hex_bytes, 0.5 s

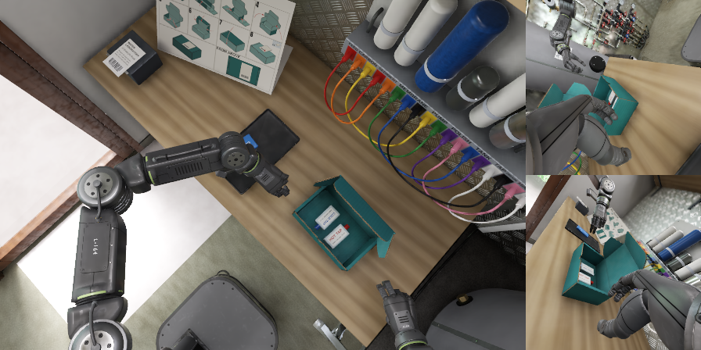R 303 904 -109, 7 96 27, -21 -25 95, 38, tips 13 14 104, 20 65 106, 5 65 105, -8 33 56, -18 33 50. L 39 941 194, 33 91 25, -62 1 79, 46, tips 13 -10 105, 20 -68 105, 6 -69 105, -8 -34 56, -18 -33 50. Base. Camera 1059, 0 98 22, 100 0 0

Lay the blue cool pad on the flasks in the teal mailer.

800800800800800800867800800800800800800800800800800800800800800800870DA78918328028466E7800800800800800800800800800800800800800800800800800800
